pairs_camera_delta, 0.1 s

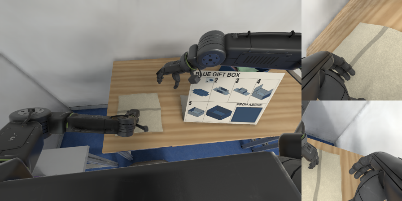R 69 -68 471, 0 54 84, -88 -40 26, 55, tips 12 6 105, 18 73 105, 3 73 105, -11 74 102, -23 74 92. L -78 109 646, 0 53 85, -7 85 -53, 44, tips 13 -12 104, 18 -68 105, 3 -67 105, -11 -67 103, -23 -70 92. Base. Head -6 57. Camera 642, 0 -54 -84

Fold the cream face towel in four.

R: position x=-5 y=+22 z=+46 rotation rx=+0.5 ry=+3.1 rz=+4.9 grip=+1 thumb thumb_x=+0 thumb_y=+0 thumb_z=+0 index index_x=+0 index_y=+0 index_z=+0 middle middle_x=+0 middle_y=+0 middle_z=+0 ring ring_x=+0 ring_y=+0 ring_z=+0 little little_x=+0 little_y=+0 little_z=+0 | L: position x=-15 y=-15 z=-6 rotation rx=+0.0 ry=-0.4 rz=-0.7 grip=+12 thumb thumb_x=+0 thumb_y=+6 thumb_z=+0 index index_x=+0 index_y=-4 index_z=+0 middle middle_x=+0 middle_y=-5 middle_z=+0 ring ring_x=+0 ring_y=-6 ring_z=+0 little little_x=+0 little_y=-3 little_z=+0 | base forward=+0 left=+0 turn_left=+0.0
